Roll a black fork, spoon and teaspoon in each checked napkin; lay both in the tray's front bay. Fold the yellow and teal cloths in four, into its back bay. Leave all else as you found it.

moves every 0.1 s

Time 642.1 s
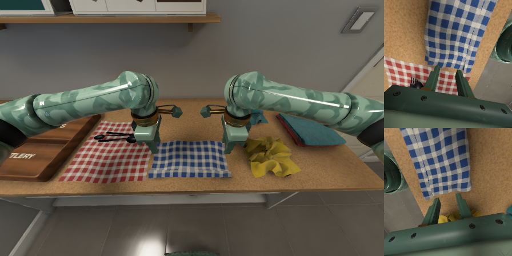C545 R530591318500600501499499600036e599543296 L469591317499600501500501400036e401544294 E500546

R501510520500500500500 L500509519500500500500
R501511516 L500510517
R501507510 L500507510
hold
hold
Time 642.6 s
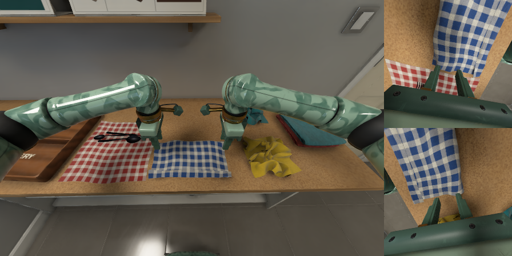C545 R531595325500600500499500600036e597546296 L469595324499600500500500400036e403547295 E500546

L499499499500500500500
hold
L500500500
R500501499 L500501499
R500508499 L501507499
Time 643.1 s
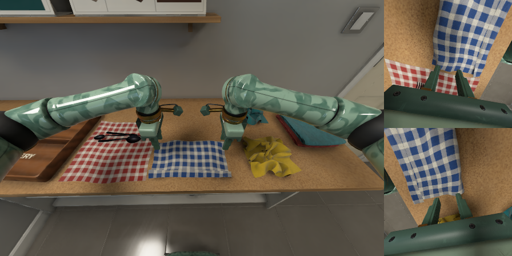C545 R531596325500600501499499600036e597547296 L469596324499600500500500400036e403548295 E500546

R501515499499500500500 L501515499500499499500
R501519499 L501520499
R501520500 L501520499
R501520499 L501520499
R500518499 L501518499
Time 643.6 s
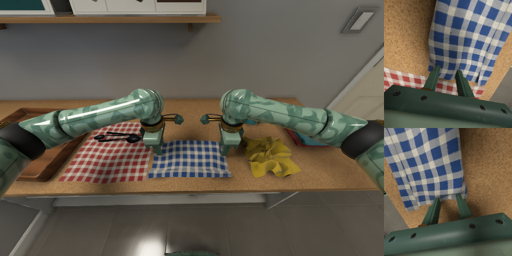C545 R531606324500600500499500600036e597553295 L469606324500600500501500400036e404554294 E500546

R500511500 L500511500
R500504500500501501500 L500504500
hold
R500500499500500500500
hold
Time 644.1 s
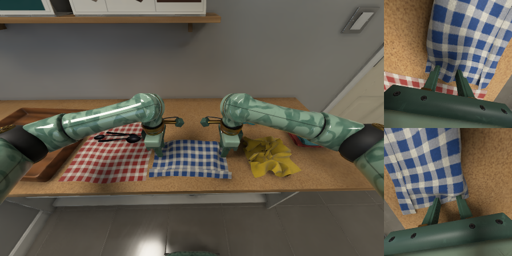C545 R531608325500600500499500600036e598555295 L469608324500600500501500400036e404556293 E500546

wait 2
L500500499
R500502500 L500502499
R500503500 L500503499
R500504499500500500495 L500503500500500500495
R500503499 L500503500
